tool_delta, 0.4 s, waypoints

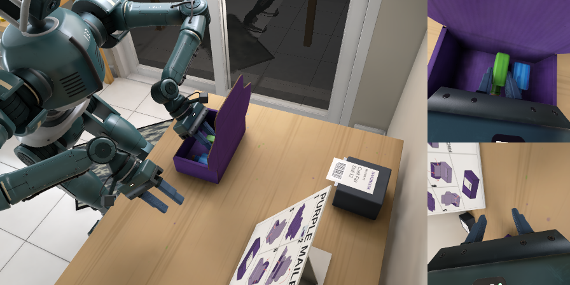R -171 747 477, 65 72 -25, -72 69 10, 56. L -76 809 723, 57 78 -26, -41 0 -91, 26. Base. Camera 852, -7 74 66, 100 9 0

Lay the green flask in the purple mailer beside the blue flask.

R606515511506497579499 L488500514500500500515 B500500500
